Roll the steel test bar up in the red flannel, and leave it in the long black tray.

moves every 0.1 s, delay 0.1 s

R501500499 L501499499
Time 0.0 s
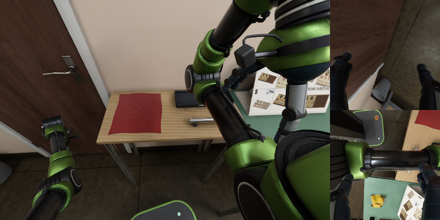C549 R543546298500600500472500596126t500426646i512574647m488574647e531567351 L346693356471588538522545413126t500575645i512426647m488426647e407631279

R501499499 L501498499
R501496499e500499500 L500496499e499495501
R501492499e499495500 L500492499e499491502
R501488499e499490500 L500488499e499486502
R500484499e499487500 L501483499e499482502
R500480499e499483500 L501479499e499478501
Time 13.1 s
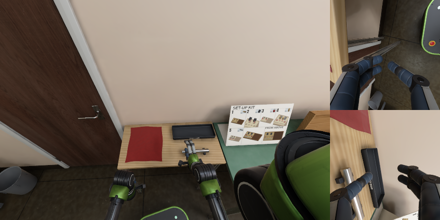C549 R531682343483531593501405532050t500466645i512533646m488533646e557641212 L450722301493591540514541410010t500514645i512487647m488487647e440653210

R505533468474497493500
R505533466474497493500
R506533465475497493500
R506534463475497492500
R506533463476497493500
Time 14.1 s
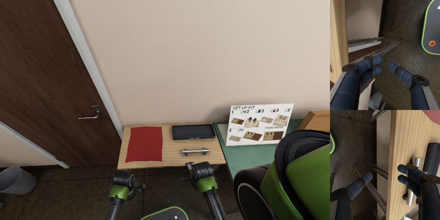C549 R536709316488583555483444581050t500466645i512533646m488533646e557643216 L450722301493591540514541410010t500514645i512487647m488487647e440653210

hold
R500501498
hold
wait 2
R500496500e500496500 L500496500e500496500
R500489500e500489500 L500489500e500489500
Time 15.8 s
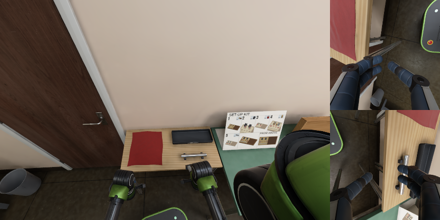C549 R536709314489586550482449584050t500466645i512533646m488533646e557643216 L450721301493591540514541410010t500514645i512487647m488487647e440652210

hold
R500499500
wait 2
B502499499
B510497495
B524493489
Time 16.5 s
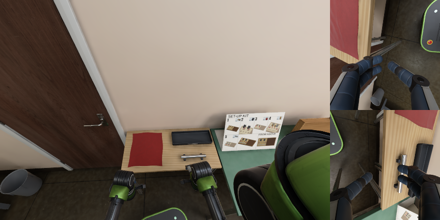C549 R536711314489586550482449584050t500466645i512533646m488533646e557644217 L450722301493591540514541410010t500514645i512487647m488487647e440653210

B538488482
B549484476
B554482473
B555482474
B549484477
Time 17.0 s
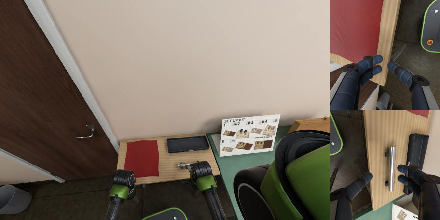C548 R536711315489586550482449584050t500466645i512533646m488533646e558644218 L450722302494591540514541410010t500514645i512487647m488487647e440653211

B538488481
B524493488
hold
hold
L499499497
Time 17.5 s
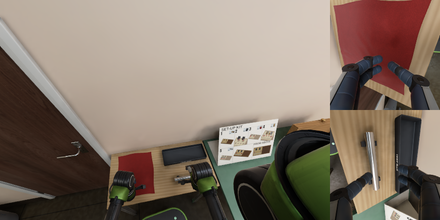C549 R536711312489586550482449584050t500466645i512533646m488533646e557643213 L450722299493591540514540410010t500514645i512487647m488487647e439653206

hold
hold
hold
hold
hold
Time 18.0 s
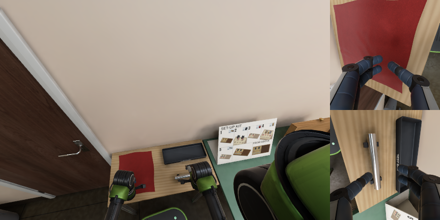C549 R536711314489586550482449584050t500466645i512533646m488533646e557644217 L450722301493591540514541410010t500514645i512487647m488487647e440653210

hold
hold
hold
hold
hold
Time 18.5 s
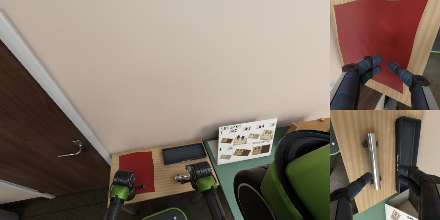C549 R536711314489586550482449584050t500466645i512533646m488533646e557644217 L450722301493591540514541410010t500514645i512487647m488487647e440653210

R501510501496500499500 L502509499499500500500
R501520502492501498500t500506499i500496500m500496500 L503518498498500500500
R502532503487502497500t500503500i500497500m500497500 L504525497498500499500
R502538504484502497500t500506499i500495499m500495499 L503526498498500499500
R502538505484502497500t500513497i500489498m500489498 L502522498498500499500
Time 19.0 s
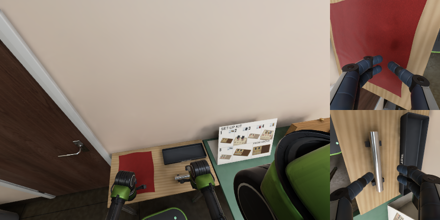C549 R537716314491589544482455587044t500469645i512531646m488531646e556646221 L451727300493592539514540409010t500514645i512487647m488487647e440653211

R501534505486502497500t500499501i500500501m500500501 L501518498
R500527505490501498500 L502510494
R500521503494501499500t500500502i500499501m500499501 L502505488
R500513502497500499500i500495500m500495500 L503503482t500504502
L503502478
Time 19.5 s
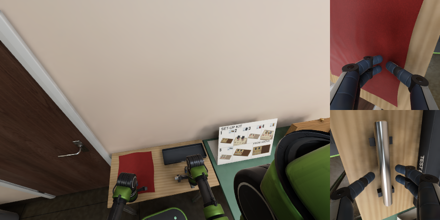C549 R537729316495596528482471594040t500471646i512528647m488528647e553651234 L452733299494593537514538409006t500510644i512487647m488487647e440653211

Rt500505500i500495500m500495500 L503502476t500507503
Rt500505500i500495500m500495500 L503502476t500509504
Rt500505500i500495500m500495500 L503502478t500510504
Rt500505500i500498500m500495500 L502502482499500500500t500511504
Rt500505500i500501500m500501500 L501502488t500512504
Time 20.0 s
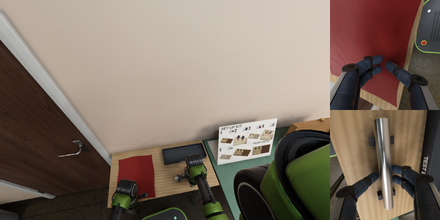C549 R537731316495596527482472594024t500480645i512521647m488521647e553652235 L453733291494592538515538409005t500509644i512487647m488487647e438652205

R500500499t500505498i500495498m500496498 Lt500513504
Rt500514494i500487496m500487496 Lt500513504
Rt500523488i500479492m500479492 L500503497t500514504
Rt500524487i500477491m500477491 Lt500514504
Rt500524487 Lt500515504
Rt500524488
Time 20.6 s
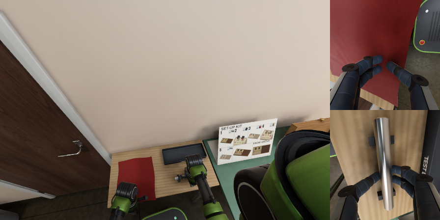C549 R537731316495596527482473594019t500484644i512520646m488519646e553652235 L454733288494593537514538409007t500511644i512487647m488487647e437651203

Lt500515505
hold
Lt500516505
Lt500516504
R500498499
Lt500517504
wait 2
R499491499 L499503497
R497483498 L499501498t500517505
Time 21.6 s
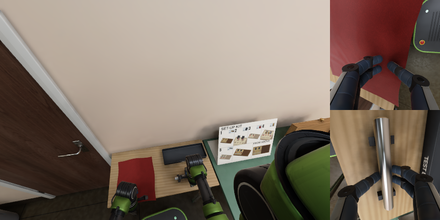C549 R537731316495596527482472594018t500484644i512519646m488519646e553652235 L454732289494593537514538409009t500513645i512487647m488487647e437651203

R488475497501501501500 L499497498
R477473494 L498494498t500516504
R461477490502502501500 L491489496501501500500
R449485486502502500500 L482486493503502500500t500514501i500496500m500496500
R440492484 L469486486505503500500t500518499i500488500m500488500
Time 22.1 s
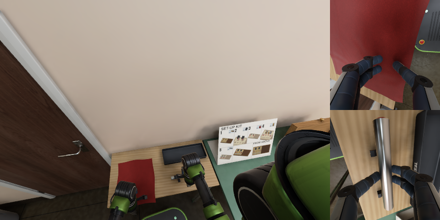C549 R529723314495596528484471594018t500484644i512519646m488519646e556651234 L452730288494593537514538408023t500527649i512487647m488487647e437651202

R437497484502501500500 L460489479506504501500t500506497i500487500m500487500
R435498484 L454493473506505501500t500497497
R435499484 L454496471506505501500t500491498
R434500484 L457497472506504501500
R435501484 L461498475506503502500
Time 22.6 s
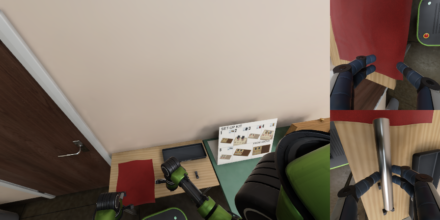C549 R504722308496595531485469594018t500484644i512519646m488519646e562653244 L437726280497590544508545411040t500531646i512474647m488474647e446647189

R435502484 L467498479505503502500
R435503484 L474499483
R436503485 L483499489502502501500
R437503485
R442502486
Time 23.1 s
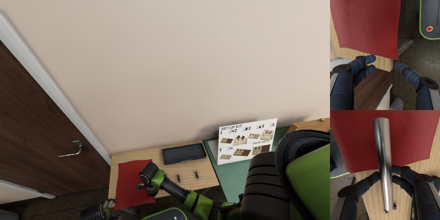C549 R480724303496595531485469594018t500484644i512519646m488519646e552655257 L425725273498587549505549413038t500529646i512473647m488473647e462643187

R447502487
R455502489 L500500499
R461501490
R468500492
R474499493
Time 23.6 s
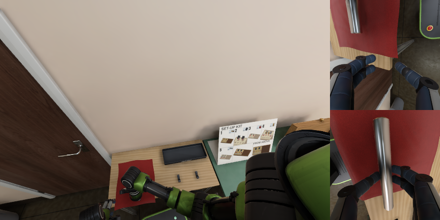C549 R458726298496595531485469594018t500484644i512519646m488519646e538654264 L425726273498587550504550413038t500529646i512473647m488473647e464643187

R484499495
hold
R498498498
hold
hold
hold
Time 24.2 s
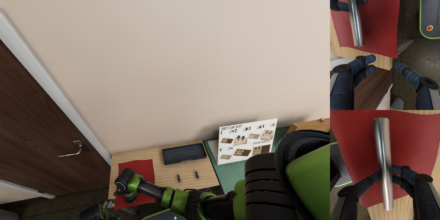C549 R452726296496595530485469594018t500484644i512519646m488519646e532653265 L425726273498587550504550413038t500529646i512473647m488473647e464643187

hold
hold
R502498500
hold
hold
Rt500523489i500478491m500478491
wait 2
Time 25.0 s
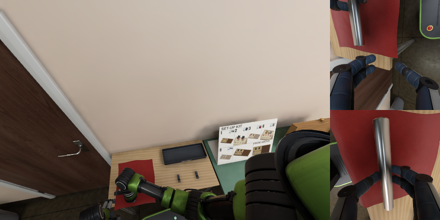C549 R453726297495595530485469594018t500484644i512519646m488519646e532653265 L425726273498587550504550413038t500529646i512473647m488473647e464643187

R501502498494501500500
R502506498488501499500
R502510498482501498500
R502511498481501497500
R502510498485501498500
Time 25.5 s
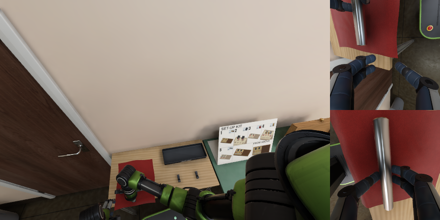C549 R453729296497598521485479597018t500483645i512519646m488519646e530653267 L425726273498587550504550413038t500529646i512473647m488473647e464643187

R502509498t500518492i500483494m500483494
R503505498496500500500t500506498i500494498m500494498
Rt500499500i500501500m500501500
Rt500498500i500502500m500502500
R502499499t500497500i500503500m500503500
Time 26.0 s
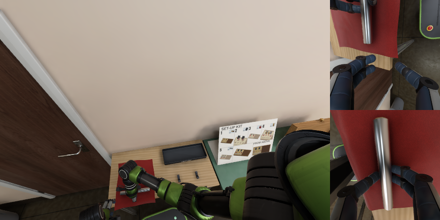C549 R454732295498600507486493599021t500482645i512520646m488520647e526651271 L425726273498587550504550413038t500529646i512473647m488473647e464643187

Rt500496500i500504500m500504500
Rt500492500i500506500m500506500
Ri500504500
Rm500503500
R501499499i500501500
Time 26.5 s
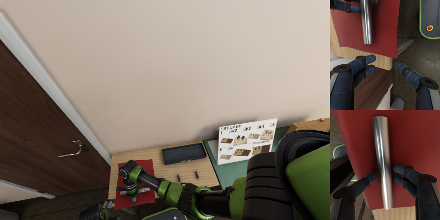C549 R454732295498600507486493599032t500475645i512525647m488525647e526652271 L425726273498587550504550413038t500529646i512473647m488473647e464643187

R504493499
R508485499
R518480498504499501500
R529479494509498502500
R541484490515497503500
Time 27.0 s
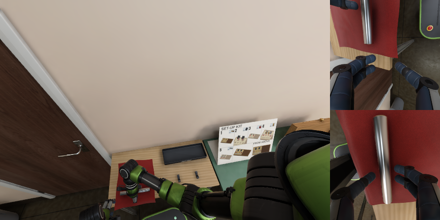C549 R456729295498600508486492599037t500472645i512527647m488527647e529652269 L425726273498587550504550413038t500529646i512473647m488473647e464643187

R549489486518496503500
R551495483520496503500
R549498482520496503500
R543500481518496504500
R537502481516496503500
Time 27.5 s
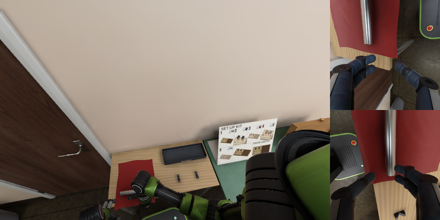C549 R473724291493595530482469593037t500472645i512527647m488527647e553655258 L425725273498587550504550413038t500529646i512473647m488473647e464643188

R530503482513496503500
R523503483511497502500
R516502488508498502500
hold
hold
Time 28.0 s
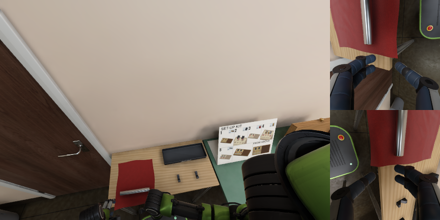C549 R485725284488587547479451585037t500472645i512527647m488527647e571652255 L425725273498587550504550413038t500529646i512473647m488473647e463643188

hold
hold
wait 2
R500501499
hold
hold
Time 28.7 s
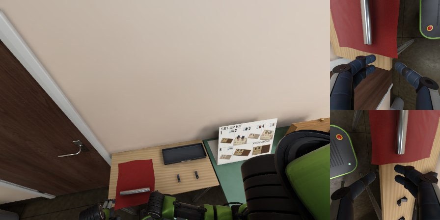C549 R486725283487586549479450584037t500472645i512527647m488527647e572652255 L425725273498587550504550413038t500529646i512473647m488473647e464643188

hold
R496505496504500501500 L503505499504500500500
R492510493508500502500 L507512499508500501500
R488516490512500502500 L510518498512500501500
R487519490513500503500 L511522498514500501500
R490522492510500502500 L509523498512500500500
